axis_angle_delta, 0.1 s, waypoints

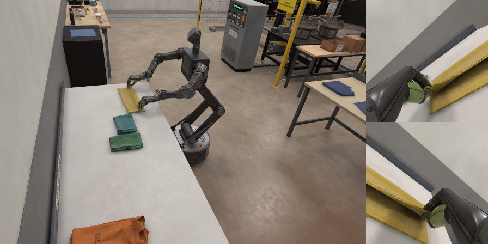R 615 -151 865, 60 4 -80, 80 6 60, 0, tips 13 38 124, 21 49 125, 2 47 126, -13 47 122, -27 49 110. L 571 240 863, 60 4 -80, -80 -6 -60, 0, tips 15 -44 123, 20 -56 126, 4 -55 126, -12 -49 121, -28 -50 110. Base. Camera 870 2022 2001, -30 -76 -58, -95 31 8

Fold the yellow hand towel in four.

right position: -1.6 -0.1 -1.0; rotation: 0.08 -0.98 0.18 1.0; thumb: 0.4 2.0 -0.8; index: -0.1 -1.4 -0.6; middle: 0.2 -0.7 -0.4; ring: 0.0 0.0 0.0; little: 0.0 0.0 0.0
left position: -1.7 0.1 -1.0; rotation: 0.03 -0.80 0.61 0.8; thumb: 0.3 -1.9 -0.9; index: -0.1 1.5 -0.6; middle: 0.0 0.6 -0.3; little: 0.0 0.0 0.0
base: 0.0 0.0 0.0
